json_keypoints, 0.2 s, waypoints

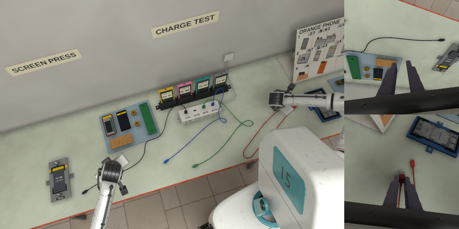R 427 -485 35, 7 -53 -85, -99 -13 0, 15. L 489 402 190, 42 11 -90, -25 97 0, 25. Base. Camera 105 226 1215, 42 -13 -90, -44 -90 -7
{"right": {"points": [418.8, -422.1, 137.1, 444.2, -483.2, 35.5, 409.8, -487.6, 35.4]}, "left": {"points": [439.0, 389.3, 298.5, 483.9, 423.9, 190.4, 495.0, 380.6, 190.4]}, "base": [0.0, 0.0, 0.000]}

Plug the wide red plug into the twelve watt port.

{"right": {"points": [433.8, -385.5, 169.1, 448.1, -443.9, 64.7, 428.2, -445.4, 64.7]}, "left": {"points": [439.1, 389.6, 298.3, 484.0, 424.1, 190.2, 495.1, 380.8, 190.2]}, "base": [-0.1, 0.0, 0.000]}
